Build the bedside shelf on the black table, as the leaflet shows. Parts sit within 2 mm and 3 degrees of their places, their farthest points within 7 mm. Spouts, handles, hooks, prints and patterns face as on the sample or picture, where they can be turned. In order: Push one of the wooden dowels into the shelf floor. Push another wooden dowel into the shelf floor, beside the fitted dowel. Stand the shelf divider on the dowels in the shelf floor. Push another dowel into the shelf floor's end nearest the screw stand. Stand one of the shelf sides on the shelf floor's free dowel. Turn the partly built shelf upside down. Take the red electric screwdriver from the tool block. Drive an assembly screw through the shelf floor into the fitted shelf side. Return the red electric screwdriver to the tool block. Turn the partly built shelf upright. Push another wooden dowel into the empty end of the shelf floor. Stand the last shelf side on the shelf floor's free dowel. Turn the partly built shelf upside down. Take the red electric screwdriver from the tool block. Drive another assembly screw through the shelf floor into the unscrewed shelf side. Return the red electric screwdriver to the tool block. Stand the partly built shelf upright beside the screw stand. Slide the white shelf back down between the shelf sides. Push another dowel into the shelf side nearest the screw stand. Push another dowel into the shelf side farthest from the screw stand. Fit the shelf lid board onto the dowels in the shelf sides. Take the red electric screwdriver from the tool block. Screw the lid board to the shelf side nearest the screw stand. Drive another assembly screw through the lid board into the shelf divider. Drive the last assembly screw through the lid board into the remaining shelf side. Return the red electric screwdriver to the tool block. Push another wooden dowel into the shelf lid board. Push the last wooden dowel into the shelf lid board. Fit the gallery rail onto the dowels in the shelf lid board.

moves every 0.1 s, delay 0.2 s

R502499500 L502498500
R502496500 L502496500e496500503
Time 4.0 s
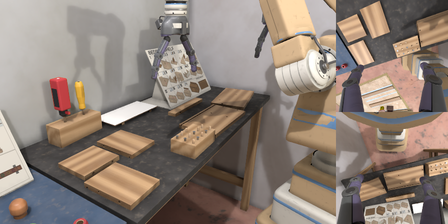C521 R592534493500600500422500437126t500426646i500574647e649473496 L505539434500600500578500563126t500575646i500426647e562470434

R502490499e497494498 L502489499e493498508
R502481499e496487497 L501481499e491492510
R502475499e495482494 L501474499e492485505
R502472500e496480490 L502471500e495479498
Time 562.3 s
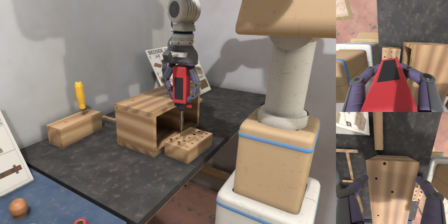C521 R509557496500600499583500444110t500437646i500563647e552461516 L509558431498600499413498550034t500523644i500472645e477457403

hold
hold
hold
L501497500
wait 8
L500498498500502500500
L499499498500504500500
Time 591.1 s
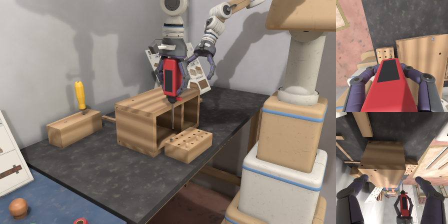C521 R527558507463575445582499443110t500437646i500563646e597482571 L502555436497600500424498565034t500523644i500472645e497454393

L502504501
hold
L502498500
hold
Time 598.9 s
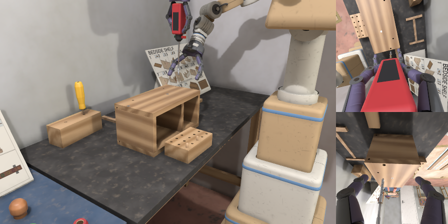C521 R515558504463576447582500443110t500437646i500563646e588481560 L509515506497600500431497572034t500523644i500472645e517429454

hold
L501498498
L501499497
hold
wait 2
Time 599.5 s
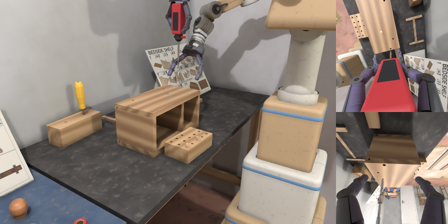C521 R515558504463576447582500443110t500437646i500563646e588480561 L509515506496600500431497572034t500523644i500472645e517429453

R501501499 L501499499
R501504498 L501501499
R500509496 L501504499
R499512495 L501507499
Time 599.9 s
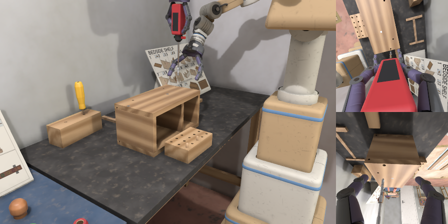C521 R515559504463576447582500443110t500437646i500563646e588481560 L508516506497600500431497572034t500523644i500472645e517430454

R499514495501500499500 L501509498
R499514496 L501509498
R500512496 L501507499
R501511498 L502505499
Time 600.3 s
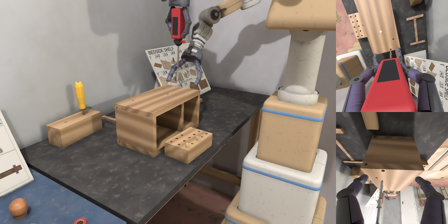C521 R514566502464577447582499443110t500437646i500563646e586484554 L508521506497600500431497572034t500523644i500472645e516432454

R502508500
R504509501 L501499499
R504511501
Ri500499501
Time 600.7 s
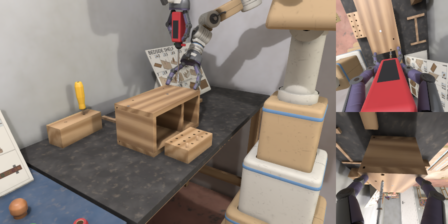C521 R513567502463576446582500443111t500437646i500564646e586486552 L509522506496600500431497572034t500523644i500472645e516434454

R504511501
hold
Rt500499501i500498502
Ri500497502
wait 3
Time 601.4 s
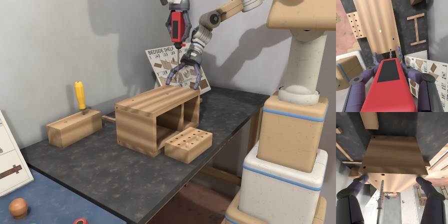C521 R513567502463575446582500443111t500437646i500564646e586486552 L509522506496600500431497572034t500523644i500472645e516434455

Rt500498500i500496501 L499497499
hold
Ri500496502
Ri500496502
Rt500498500
Ri500495502 L500498498
L499499497500500499500
L498500497
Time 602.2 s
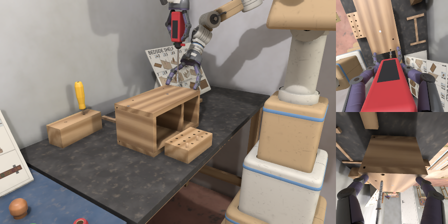C521 R513567502463575446582500443111t500437646i500564647e586486552 L508522506496600500431497572034t500523644i500472645e516434455

L497500497
Ri500495501 L497501497
L498502497
Rt500497500 L499503497
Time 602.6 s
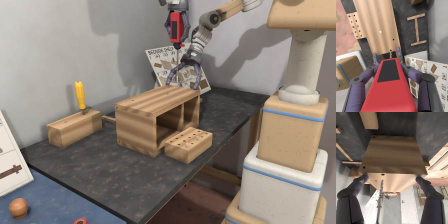C521 R513567502463575446582500443111t500437646i500564647e586486552 L507523505497600500430498572034t500523644i500472645e515435454

R504512501i500494501 L499503498500499500500
L500503499
L500503499
Rt500498500 L500503499
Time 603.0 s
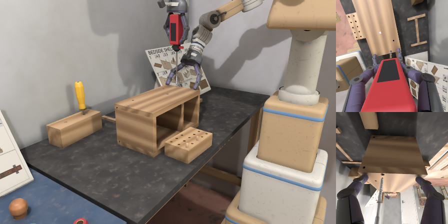C521 R513567502463575446582500443111t500436646i500563646e586486552 L507525505497600500430498571034t500523644i500472645e515436454

Ri500494502 L500504499
L500505499
L500505499
L501505499
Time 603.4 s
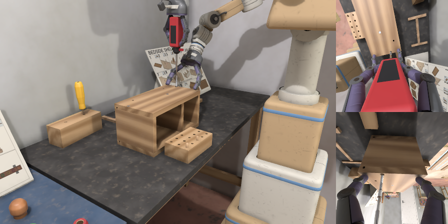C521 R513567502463575446582500443111t500436646i500563646e586486552 L507527505497600500430498571034t500523644i500472645e514438454

Ri500494503 L501504499
L500503499
hold
hold
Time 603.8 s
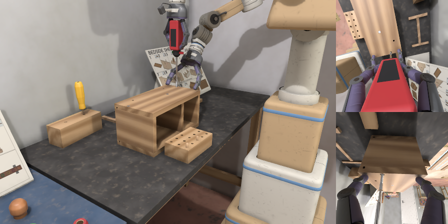C521 R513567502463575446582500443111t500436646i500564646e586486552 L507530505497600500430498571034t500523644i500472645e514439455

hold
L501499498
Rt500498499 L501502498
Ri500493501 L500504499
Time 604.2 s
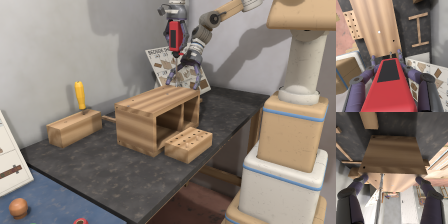C521 R513567502463575446583500444111t500437646i500564647e586486552 L507531505497600500430498571034t500523644i500472645e514439455

L500505499
R504512501502501499500 L501508499
L501511498
L501512498
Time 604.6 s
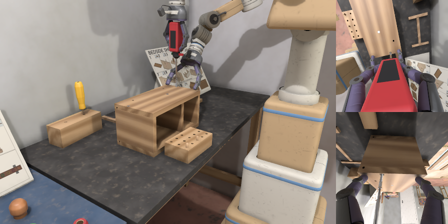C521 R513567502463575445583499444111t500435645i500562646e586486552 L507531505497600501430498571034t500523644i500472645e514440455

Rt500500501
L501513498
Rt500501501i500495502
hold
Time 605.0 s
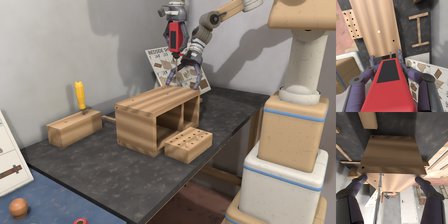C521 R513567502463575445583499444111t500435646i500562646e586486552 L507532505497600500429498571034t500523644i500471645e514441455

L501513498
Rt500501501i500495502
Rt500501501 L501512498
Rt500502501 L501512498
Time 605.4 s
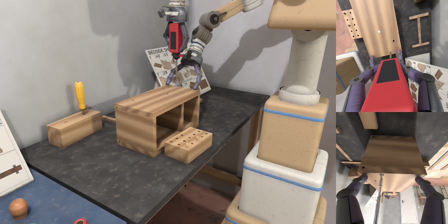C521 R513567502463575445583500444111t500435646i500563647e586486552 L507532505497600500429498570034t500523644i500471645e514441456

L501512498
R503512501 L501512498
L501512498
L501512498
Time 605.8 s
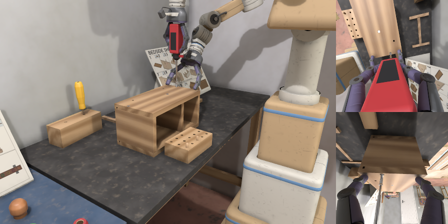C521 R513567502463575446582500443111t500436646i500563647e586486552 L507533505497600500429498570034t500523644i500471645e514441456

L501512498
L501512498
L501513498
Rt500502500
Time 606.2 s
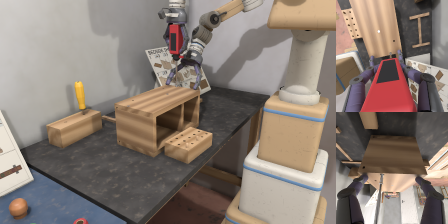C521 R513567502463575446582500443111t500436646i500563647e586486552 L507534505497600500429498570034t500523644i500471645e514442456

L501512498
L501512498
L501513498
hold
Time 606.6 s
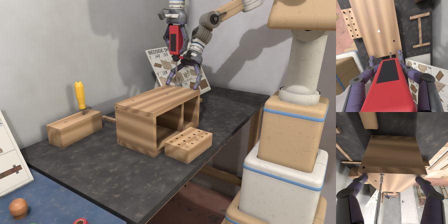C521 R513567502463575445583500444111t500436646i500563647e586486552 L507534505497600500428498570034t500523644i500471645e514442456

Rt500502501 L501513498
hold
hold
L501513498
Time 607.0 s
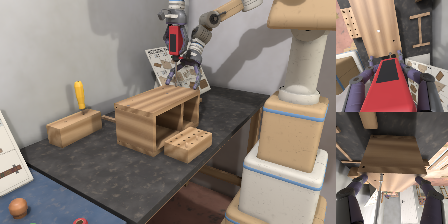C521 R513567502463575446583500444111t500436646i500563647e586486552 L507535505497600500428498570034t500523644i500471645e514443456

hold
L501513498
hold
Ri500494501 L501513498
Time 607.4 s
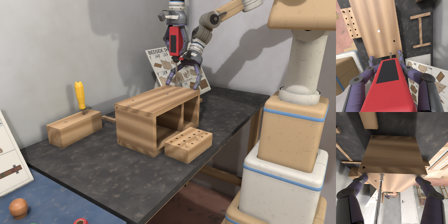C521 R513567502463575446583500443111t500436646i500563647e586486552 L507535505497600500428498569034t500523644i500471645e514443456

Rt500503501
hold
L501513498
Ri500494502
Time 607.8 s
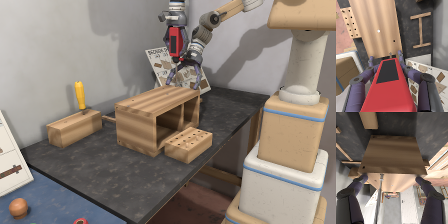C521 R513567502463575446582500443111t500436646i500563646e586486552 L507536505497600500428498569034t500523644i500471645e514443456

L501513498
hold
hold
Ri500493502 L501513498
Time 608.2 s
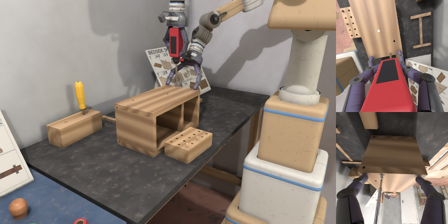C521 R513567502463575446582500443111t500436646i500564646e586486552 L507536505497600500428498569034t500523644i500471645e514444456

hold
L501513498
hold
Ri500493503
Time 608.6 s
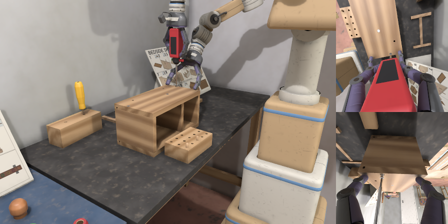C521 R513567502463575446582500443111t500436646i500564646e586486552 L507537505497600500428498569034t500523644i500471645e514444456

hold
hold
L501511498
Rt500503501i500492502
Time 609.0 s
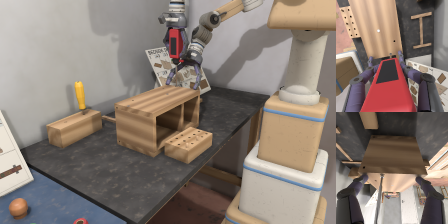C521 R513567502463575446582500443111t500437646i500564647e586486552 L507537505497600500427498569035t500523644i500471645e514445456

hold
L501510498
L501511498
L501512498
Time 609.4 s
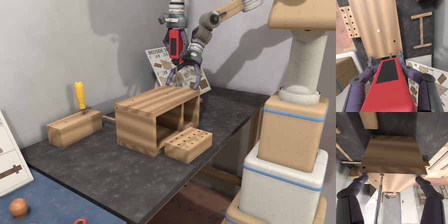C521 R513567502463575446582500443111t500436646i500563647e586486552 L506538505497600500427498569035t500523644i500471645e514445456

L501513498
hold
hold
hold
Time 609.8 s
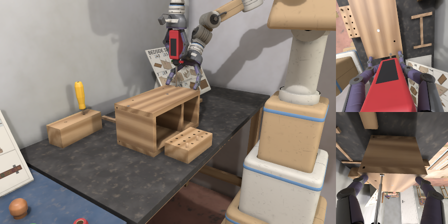C521 R513567502463575446582500443111t500436646i500563647e586486552 L506538505498600500427498568035t500523644i500471645e514445456

Ri500492501
hold
hold
hold
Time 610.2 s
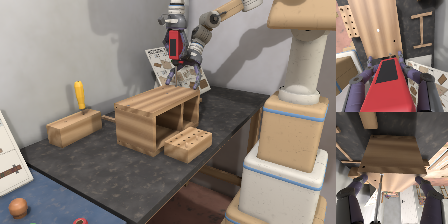C521 R513567502463575446582500443111t500436646i500563646e586486552 L506539505498600500427498568035t500523644i500471645e514446456

Ri500492502 L501511499
L501512499
L501513498
hold
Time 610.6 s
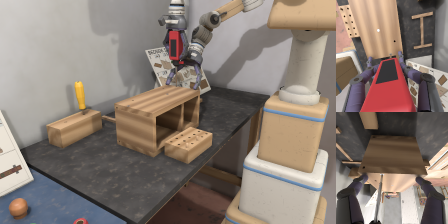C521 R513567502463575446582500443111t500436646i500563646e586486552 L506539505498600500427498568035t500523644i500471645e514446457

Rt500504501
Ri500492503
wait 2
L501512498501505500500
L501511498501504500500
L501508498500502500500
